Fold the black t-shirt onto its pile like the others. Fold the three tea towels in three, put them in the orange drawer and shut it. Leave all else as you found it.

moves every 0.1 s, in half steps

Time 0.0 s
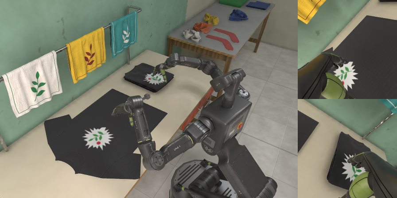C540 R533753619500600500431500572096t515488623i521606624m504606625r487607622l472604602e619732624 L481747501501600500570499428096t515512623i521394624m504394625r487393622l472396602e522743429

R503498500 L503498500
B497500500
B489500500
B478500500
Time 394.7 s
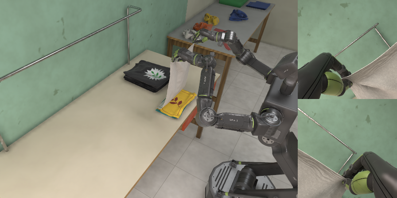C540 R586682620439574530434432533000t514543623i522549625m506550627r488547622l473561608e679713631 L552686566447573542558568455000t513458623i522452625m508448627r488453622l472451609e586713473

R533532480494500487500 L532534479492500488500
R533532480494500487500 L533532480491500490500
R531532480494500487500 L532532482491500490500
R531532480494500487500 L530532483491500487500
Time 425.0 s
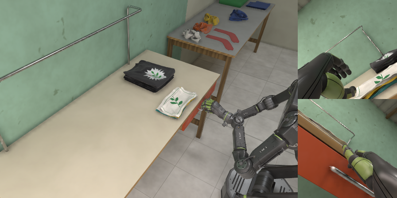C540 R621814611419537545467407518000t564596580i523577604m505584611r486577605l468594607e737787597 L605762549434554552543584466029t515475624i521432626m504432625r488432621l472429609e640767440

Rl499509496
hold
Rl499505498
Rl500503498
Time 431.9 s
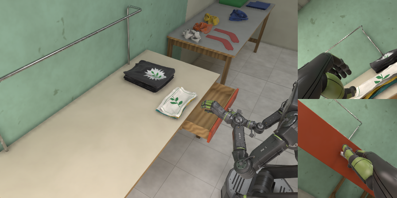C540 R664825584432562539447421531000t564596580i523579606m505584611r486579605l467606601e774790592 L605762549434554552543584466029t515475624i521432626m504432625r488432621l472429609e640767440

R535498479500502503500
R536498478r500499500
R535498479501500501500
R532498482
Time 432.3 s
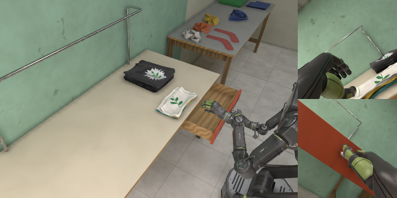C540 R669825581432563539446422532000t564596580i523579606m505584611r486579606l467606601e778789591 L605762549434554552543584466029t515475624i521432626m504432625r488432621l472429609e640767440

R523498487
hold
hold
R512498495
R513498494e501498504
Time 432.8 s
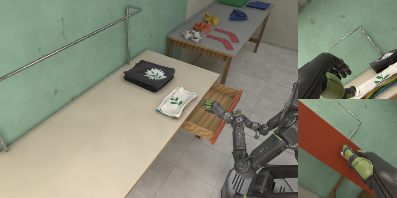C540 R671825580433563539446422532000t564596580i523579606m505584611r486579606l467606601e779789591 L605762549434554552543584466029t515475624i521432626m504432625r488432621l472429609e640767440

R520498490
R529498484501500501500
R533498480r500500499
R532498482500500503500
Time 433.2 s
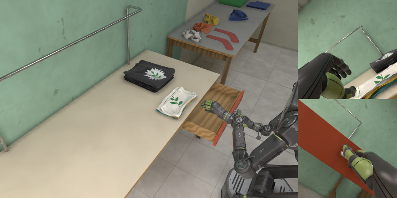C540 R674825578433563539445423532000t564596580i523579606m505584611r486579606l467606601e781788591 L605762549434554552543584466029t515475624i521432626m504432625r488432621l472429609e640767440

R523498487
Ri500495498
hold
hold
R519498488
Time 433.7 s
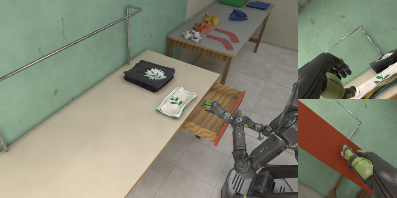C540 R675825577433563539445423532000t564596580i524579606m505584611r486579605l467606601e782788591 L605762549434554552543584466029t515475624i521432626m504432625r488432621l472429609e640767440

R528498483501500501500
R532498482
R529498482
R523498487
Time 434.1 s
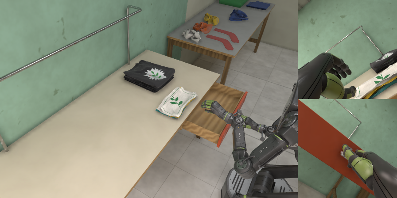C540 R680825574434564539445423533000t564596580i523579605m505584611r486579605l467606601e784787590 L605762549434554552543584466029t515475624i521432626m504432625r488432621l472429609e640767440

R515498492
hold
hold
R516498491
R522498485501500501500
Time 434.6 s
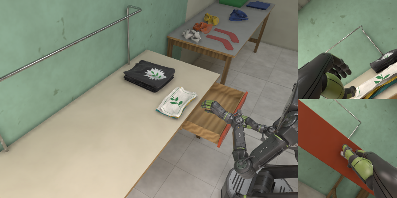C540 R680825574434564539445423532000t564596580i524579605m505584611r486579605l467606601e785787590 L605762549434554552543584466029t515475624i521432626m504432625r488432621l472429609e640767440

R528498483
R528498483
hold
hold
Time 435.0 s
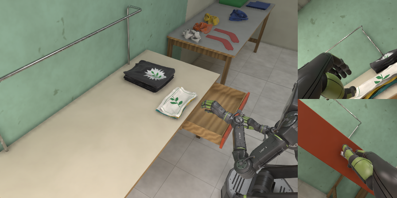C540 R683825572434565538444424533000t564596580i523579605m505584611r486579605l467606601e787786589 L605762549434554552543584466029t515475624i521432626m504432625r488432621l472429609e640767440

hold
hold
R517498489
R525498486500500503500
R528498483
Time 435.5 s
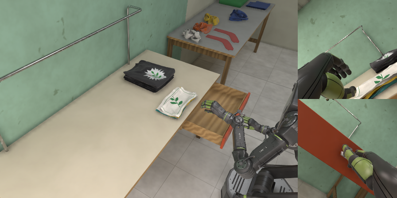C540 R685825571434565538444424533000t564596580i524579605m505584611r486580605l467606601e788786589 L605762549434554552543584466029t515475624i521432626m504432625r488432621l472429609e640767440

R525498486501500501500
R520498490
R515498492
hold
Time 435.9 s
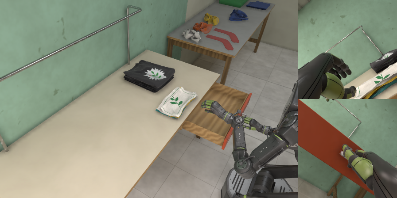C540 R687825570435566538443425533000t564596580i524579605m505584611r486580605l467606601e789786588 L605762549434554552543584466029t515475624i521432626m504432625r488432621l472429609e640767440

hold
R516498491
R519498488r500499500
R523498487
R522498488
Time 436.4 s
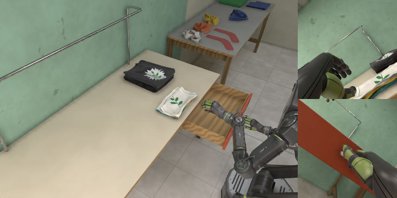C540 R688825569435566538443425533000t564596580i524579605m505584611r486580606l467606601e790785588 L605762549434554552543584466029t515475624i521432626m504432625r488432621l472429609e640767440

R517498489
Rr500499499
hold
hold
R516498491
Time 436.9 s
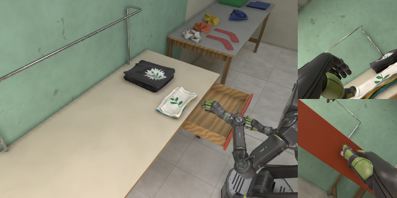C540 R689825568435566538444425533000t564596580i524579605m505584611r486579605l467606601e790785588 L605762549434554552543584466029t515475624i521432626m504432625r488432621l472429609e640767440

R519498488
R522498488
R522498488
R517498489
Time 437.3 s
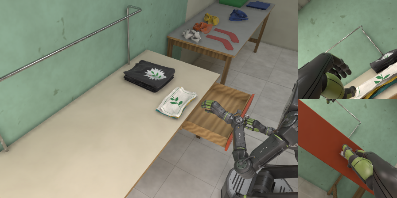C540 R691825567435566538443425533000t564596580i524579605m505584611r486579605l467606601e791785587 L605762549434554552543584466029t515475624i521432626m504432625r488432621l472429609e640767440

hold
hold
R504498499505500509500
R497496503508500515500
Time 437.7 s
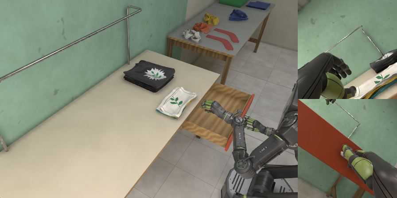C540 R691825567433563539446422532000t564596580i524578605m505584611r486579605l467606601e791785587 L605762549434554552543584466029t515475624i521432626m504432625r488432621l472429609e640767440

R496488504509500516500
R496478504508500515500
R497466503i499500499r500499500
R501454499i500503500r500498500
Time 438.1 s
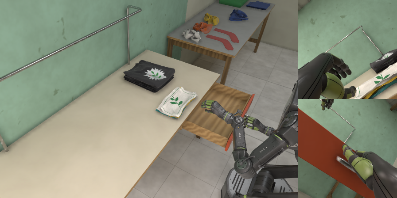C540 R689820568429557541451418529000t564596580i523576605m505584611r486578605l467606601e790785587 L605762549434554552543584466029t515475624i521432626m504432625r488432621l472429609e640767440

R507446496500500500500
R506440497497500494500e515484516
R503434500495500491500
R497428503493500490500
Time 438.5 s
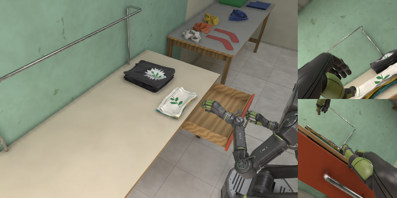C540 R690806568432562539447421531000t564596580i523578605m505584611r486577605l467606601e793782590 L606762549434554552542584466029t515475624i521432626m504432625r488432621l472429609e640767440

R481424512494502487500
R464420522492504485500
R446426533491504484500e453526499
R435434538489504483500e425538501
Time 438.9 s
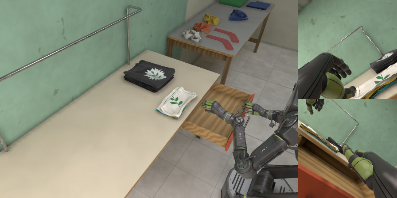C540 R682790573441572537439430538000t564596580i523578605m505584611r486577605l467606601e789784590 L606762549434554552542584466029t515475624i521432626m504432625r488432621l472429609e640767440

R425440539488502481500e401542501
R417446540488500481500e381536506
R415450540488500481500e366524511
R412452540488500481500e358510513
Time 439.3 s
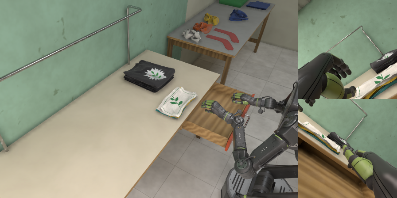C540 R664779582453583530430444545000t564596580i523578605m505584611r486577605l467606601e764792591 L605762549434554552542584466029t515475624i521432626m504432625r488432621l472429609e640767440

R413458539489498483500e366494514
R416462536489498485500e383484515
R451478520
R487492506499500499500
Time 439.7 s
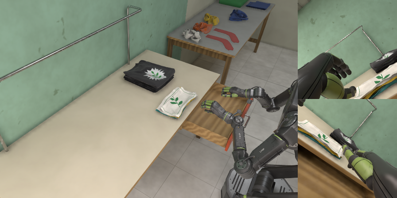C540 R649773587460588525425453547000t564596580i523578605m505584611r486577605l467606601e740790594 L605762549434554552543584466029t515475624i521432626m504432625r488432621l472429609e640767440

R504498502500500500500
hold
hold
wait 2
R501500499
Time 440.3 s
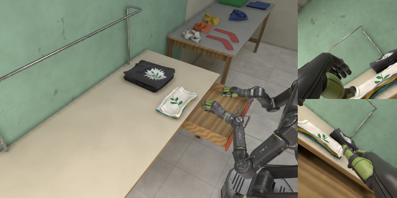C540 R650773588460588525425453547000t564596580i523578605m505584611r486577605l467606601e740790594 L605762549434554552543584466029t515475624i521432626m504432625r488432621l472429609e640767440

R503502500
R501500501
hold
hold
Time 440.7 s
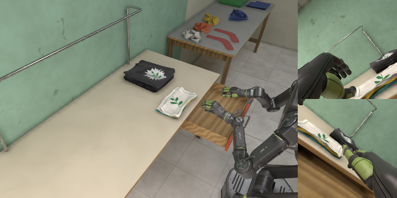C540 R650773588460588525425453547000t564596580i523578605m505584611r486577605l467606601e740790594 L605762549434554552543584466029t515475624i521432626m504432625r488432621l472429609e640767440

hold
Rt503497502i500501502m500500501
Rt512479514i499506512m500502504r500501502
Rt507448533i499517519m499506507r500508509l501500500
Rt479421542i498525515m499517512r501519515l502499500
Rt442414530i499523505m499518510r501525513l504499501
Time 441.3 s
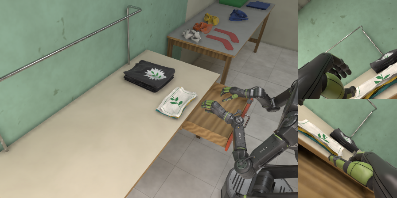C540 R650773588460588525425453547030t572550611i522596624m504592619r486586615l468605602e740790594 L605762549434554552543584466029t515475624i521432626m504432625r488432621l472429609e640767440

Rt445439513i499509501m500511506r501517507
Rt468473501m500505502l503499501
Rt492488497i500498501m500503501r500504500l501500500
Rt495495498m500502500r500504500l501500500
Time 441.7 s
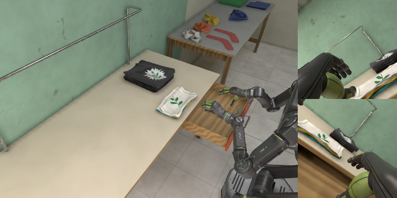C540 R650773588460588525425453547096t519492624i521606624m504605625r487604622l471604602e740790594 L605762549434554552543584466029t515475624i521432626m504432625r488432621l472429609e640767440

R496496501t496511500i500489501m500488500r500488500l501492504 L497498503499500499500
R484492506t496511501i500488501m500488500r500488500 L485498508496500496500
R467488514499500499500t499514500i500487500m500488500r500489500 L472498514492498491500
R451484520499500496500t500511500i500489500m500488500r500488500l500494503 L461498519491496487500
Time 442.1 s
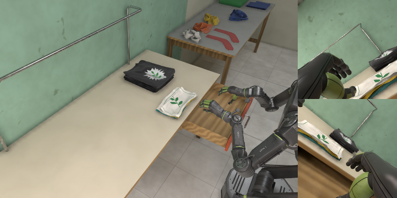C540 R646772589461589524425454547078t515501625i521593625m504594625r487594622l472596606e736789594 L602762551436558550546581464029t515475624i521432626m504432625r488432621l472429609e638766442

R442482526497500494500t500511500i500488500m500488500r500488500l500484503 L454498523489496485500
R441484527496500496500t500514500i500488500m500488500r500488500l500481502 L454498523488498484500
R439486526497500497500t500512500i500488500m500488500r500488500e451468520 L454498523488498484500
R441486524497500497500t500510500i500488500m500488500r500488500l500489500e453458535 L455500522489496485500
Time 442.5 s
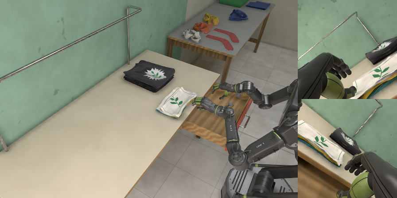C540 R632769595465591523423458548047t515517625i521578625m504579625r487579622l472577609e724783596 L591763556443570543556572458029t515475624i521432626m504432625r488432621l472429609e632762449

R441488527497500497500t500509500i500493500m500489500r500493500l500494500e456460526 L455500522489496485500e474472534
R441492527496500496500t500502500i500495500m500495500r500495500e459458524 L456502524488498484500
R439494526496500496500t500503500i500497500m500497500r500497500e459454524 L455500522488498484500
R439496526497500497500t500503499i500497499e463452525 L455500522489496485500
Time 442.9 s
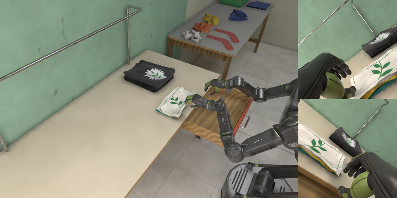C540 R618767601468593520422462550032t515523625i521570626m504570625r487570622l472571609e714773602 L581764561451580535565560454029t515475624i521432626m504432625r488432621l472429609e627756457

R439498526497500497500t501511498i500494499m500496499e462452518 L455502522491496487500
R441498527497500497500t500504499i500498499m500499499e462460505 L458502522491498487500
R441498524497500497500t500507498i500496499m500497499 L459502521491498487500
R441500524499500496500t499495501i500503501m500501501 L459502521492496488500
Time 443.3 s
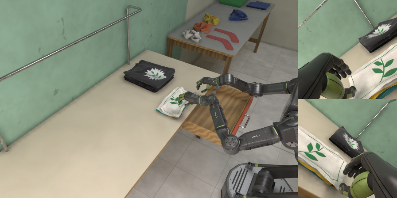C540 R605768606472594518421466551021t516530623i521565624m504567625r487569622l472571609e705764604 L571766565459587528572549451029t515475624i521432626m504432625r488432621l472429609e624751465

R439502526497498497500m500501501 L461504522492496488500
R439504526497498497500 L459506521491496487500
R439504526496500496500 L458508522491498487500
R439506526496500496500 L456512524491498487500
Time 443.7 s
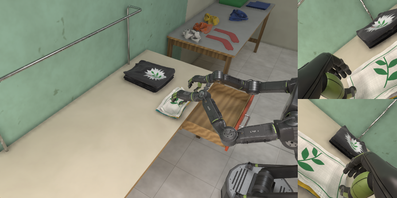C540 R591769612475596515419471551028t515526624i521568625m504568625r487569622l472571609e696755599 L562768570468593521578538450029t515475624i521432626m504432625r488432621l472429609e622746476

R444514524497500494500 L458520522491498484500
R450528519497500494500e455436468 L459532521491498484500
R464534514497500494500e464440473 L468538516492500488500
R480532510497500497500e474456478 L478534509493500493500
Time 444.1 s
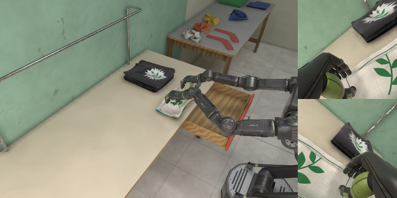C540 R580774616480597513418477552028t515525624i521568626m504568625r487569622l472571609e686742593 L553775574479597514582525448029t515475624i521432626m504432625r488432621l472429609e623741489

R493522504e485476484 L490522504496498496500
R501506501
L504500499
hold
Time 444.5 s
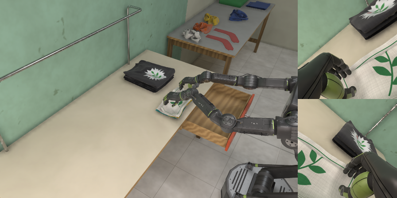C540 R578777617481597512418477552028t515525624i521568626m504568625r487569622l472571609e685739592 L552778575481597512583522448029t515475624i521432626m504432625r488432621l472429609e624740493

R504498499
hold
hold
R506496497
hold
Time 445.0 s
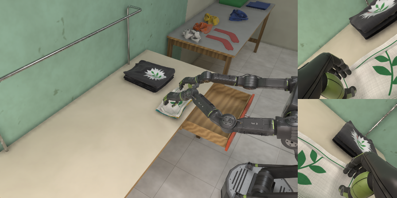C540 R578777617481597512418477552028t515525624i521568626m504568625r487569622l472571609e685739592 L552778575481597512583522448029t515475624i521432626m504432625r488432621l472429609e624740493

hold
hold
R504506499500498500500 L504506499500504500500
R507516499499494499500 L504516499500508500500
R507522499499492499500 L504520499499508499500
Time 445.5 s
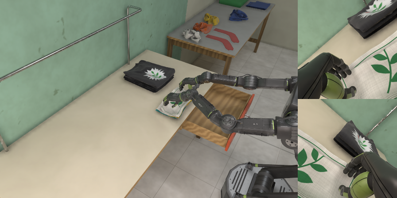C540 R579779617481598511416478550028t515525624i521568626m504568625r487569622l472571609e685740592 L552781575481597512581522446029t515475624i521432626m504432625r488432621l472429609e625741492

R507520499499492499500e501500504 L506518500499508499500
R506520497499492499500e500496503 L508520500500508500500
R507516499500494500500e500500503 L507518499500506500500
R506510497500496500500 L504510499
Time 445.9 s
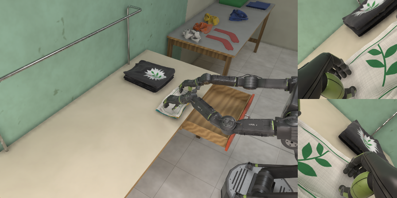C540 R579784617481598510414479546028t515525624i521568626m504568625r487569622l472571609e686741593 L553785575483598513578521442029t515475624i521432626m504432625r488432621l472429609e625743492

L503500500500502500500
hold
hold
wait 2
L504496499
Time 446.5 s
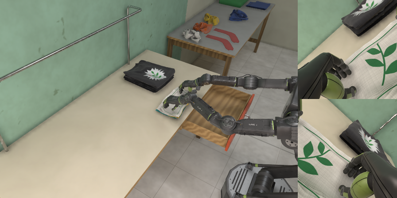C540 R579785617481598510413479545028t515525624i521568626m504568625r487569622l472571609e686741593 L552786575483598513578521441029t515475624i521432626m504432625r488432621l472429609e625743492

L507496499
hold
hold
hold
R504502499 L503502500
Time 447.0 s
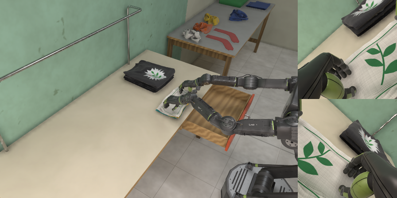C540 R579785617481598510413479545028t515525624i521568626m504568625r487569622l472571609e686741593 L553786575483598513578521441029t515475624i521432626m504432625r488432621l472429609e625744492

R504506499 L503506500
hold
hold
hold
hold
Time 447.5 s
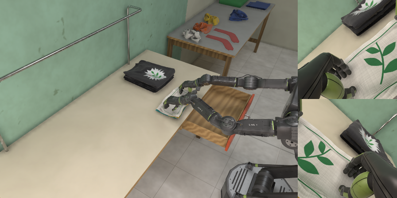C540 R579786616481598510413479545028t515525624i521568626m504568625r487569622l472571609e686741593 L553787575483598513578521441029t515475624i521432626m504432625r488432621l472429609e625744492

R504504499499500499500t501500500 L503502500499500499500
R504508499497500497500 L503506500497500497500
hold
hold
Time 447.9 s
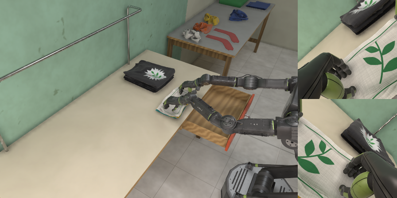C540 R579786616483598508413481545027t514526624i521568626m504568625r487569622l472571609e685740592 L553788575485598512578519441028t515475624i521432626m504432625r488432621l472429609e626744493

Rt501498501
hold
R506504500t502498501e501496507
R511504503501500499500 L510500502499500499500
R518504508500500497500t502497501 L518500505
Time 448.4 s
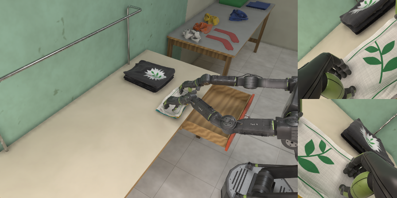C540 R580786617483598509413481545026t516527624i521568626m504568625r487569622l472571609e686739593 L554788575485598511578519441028t515474624i521432626m504432625r488432621l472429609e626744494

R524506508497500497500 L521500508499500499500
R527504508497500497500t499495501 L522500507497500497500
R527504508499500496500t498494501e517506525 L524500508497500497500
R527506508t498493501e516504526 L524498508497500497500t501502501
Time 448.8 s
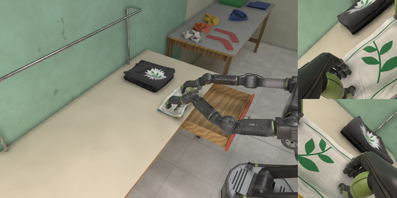C540 R584786618485599507412484545025t517529624i521568626m504568625r487569622l472571609e689742599 L558788576487599510579516440027t514473624i521432626m504432625r488432621l472429609e626744493

R525506510499500496500t497492501e518506519 L522500507
R524506508 L520500507500500497500
R517506506t497492501 L511500503t501502501
Rt497492501
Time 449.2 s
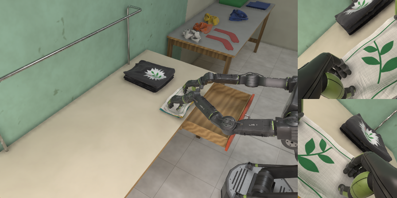C540 R587786619487599507412485545027t517527624i521568626m504568625r487569622l472571609e692743603 L561788578489599509579514440027t514474625i521432626m504432625r488432621l472429609e626745493

Rt496493501 L503500500t502503501
Rt496493501 Lt502503500
R508506503 L504500502
R517506506t496493500 L514500503t502503500
R526506511 L524500508
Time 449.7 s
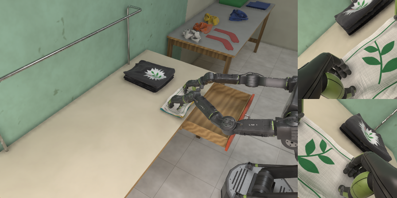C540 R588786619487599507412485545028t515525625i521568626m504568625r487569622l472571609e693743604 L562788578489599509579514440028t515474624i521432626m504432625r488432621l472429609e626745493

R531506513 L527500508t501503500
R532504511 L528498507
R532504511 L528500507
R532504511t497496501 L527500508e499500501
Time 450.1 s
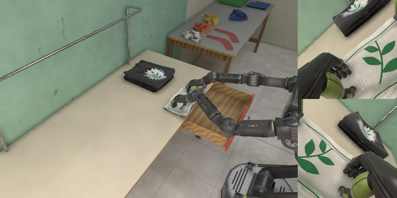C540 R594786621487599507412485545030t514523624i521568626m504568625r487569622l472571609e699746610 L568788580489599509579514440029t515475624i521432626m504432625r488432621l472429609e626747492

R532504511 L527500508
R532504511t498497501 L527498508
R531504510 L527498508
R531504510t498497501 L527500508t501502501
